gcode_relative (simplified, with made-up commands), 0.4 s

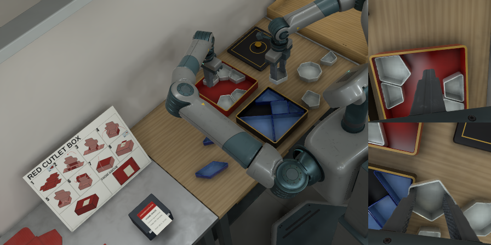R 549 -150 977, 0 0 -100, 25 -97 0, 51. L 703 100 979, 1 0 -100, 97 23 1, 0. Base. Camera -387 722 2419, 55 -23 -80, -56 -81 -15

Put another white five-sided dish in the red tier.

T1 G91 G1 X57.9 Y66.9 Z-4.1 A-0.2 B0.1 C-29.1 S53.6
T2 G91 G1 X-89.3 Y69.5 Z-1.9 A0.1 B-0.1 C3.3 S0.0
